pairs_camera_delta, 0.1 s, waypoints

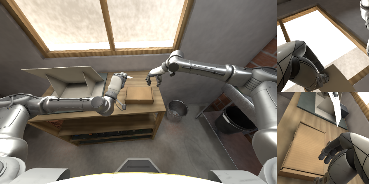R 112 -55 677, 5 68 73, -95 -20 25, 42, tips 14 22 134, 25 80 135, 7 80 135, -11 81 132. L -81 -97 589, 26 -45 85, -17 85 50, 0, tips 18 -47 132, 18 -57 134, 7 -48 68, -11 -46 60. Base. Head 1 48. Camera 1389, 0 -67 -74

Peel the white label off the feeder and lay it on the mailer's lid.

R: position x=+0 y=+0 z=-1 rotation rx=-0.2 ry=-0.1 rz=+0.4 grip=-1 thumb thumb_x=+0 thumb_y=+0 thumb_z=+0 index index_x=+0 index_y=+0 index_z=+0 middle middle_x=+0 middle_y=+0 middle_z=+0 ring ring_x=+0 ring_y=+0 ring_z=+0 | L: position x=+54 y=+46 z=+30 rotation rx=+3.0 ry=-4.4 rz=-7.8 thumb thumb_x=-3 thumb_y=-18 thumb_z=-8 index index_x=+5 index_y=+25 index_z=-14 middle middle_x=+0 middle_y=+1 middle_z=+1 ring ring_x=+0 ring_y=+1 ring_z=+1 | base forward=+0 left=-1 turn_left=+0.0
